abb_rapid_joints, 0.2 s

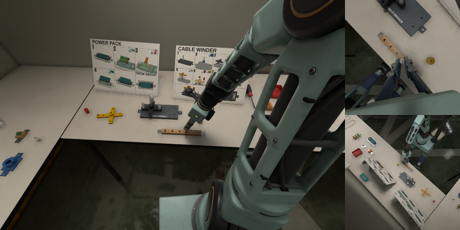R joints 23 13 17 135 25 26 98, 402 29 870, 17 24 -96, 81 -58 0, 13. Torso joints 294. Base. Camera -2 130 1427, 65 -4 -76, -6 -100 0
MoveAbsJ [22.6,12.6,17.4,135.2,25.0,26.3,98.0], vmax, fine, tool0;
g_MoveTo 13.4;
Set_torso [294.2];
Set_base [0.0,0.0,0.0];

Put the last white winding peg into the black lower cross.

MoveAbsJ [16.2,10.6,16.0,132.5,21.4,28.6,110.8], vmax, fine, tool0;
g_MoveTo 0.1;
Set_base [0.0,-0.1,0.0];
